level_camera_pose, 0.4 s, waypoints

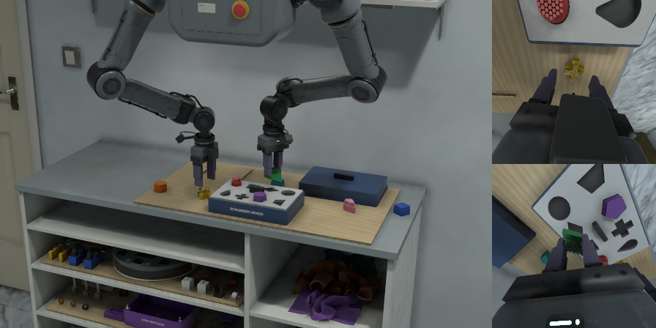R 92 799 2125, 0 100 0, -77 0 -63, 30. L -131 852 2181, 0 100 0, -52 0 -86, 64. Base. Camera 928, 0 34 94, 100 -1 0
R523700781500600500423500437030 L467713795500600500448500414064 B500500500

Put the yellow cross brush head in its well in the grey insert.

R522707781500600500420500440000 L467713795500600500449500414064
